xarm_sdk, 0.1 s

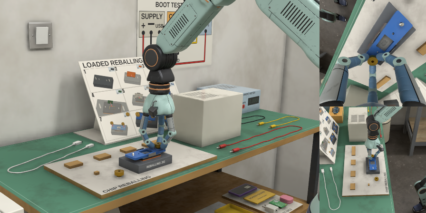R 524 -114 66, 0 0 -100, 98 -22 0, 21, tips 0 -19 146, 16 9 147, -16 9 146. Camera -38 959 445, 45 -87 -22, -88 -47 2
arm.set_servo_cartesian([523.9, -114.3, 66.1, 179.9, 0.0, 77.3])
arm.set_gripper_position(128)
arm.move_thumb(0.0, -18.9, 146.0)
arm.move_index(16.4, 8.9, 146.6)
arm.move_middle(-16.3, 9.1, 146.2)

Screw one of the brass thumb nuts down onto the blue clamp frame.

arm.set_servo_cartesian([524.0, -114.3, 66.3, 179.9, 0.1, 49.7])
arm.set_gripper_position(39)
arm.move_thumb(0.0, -14.1, 144.3)
arm.move_index(7.9, 6.4, 143.5)
arm.move_middle(-9.6, 3.7, 143.0)
